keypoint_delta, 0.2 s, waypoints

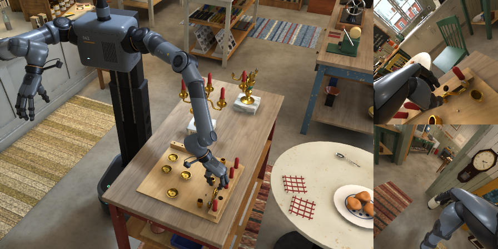R -582 781 1058, 0 100 0, -28 0 -96, 96, tips 17 -13 122, 29 106 123, 6 107 125, -18 107 121. L 123 1108 953, 1 100 3, -92 0 40, 22, tips 17 -28 124, 25 -66 125, 6 -66 125, -13 -40 66. Base. Camera 1205, 0 63 78, 100 0 0

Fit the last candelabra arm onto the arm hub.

R500500500500500500500500500t500500500 L500511500504501498496501501t500500500i500500500m500500500r500500500 B500500500
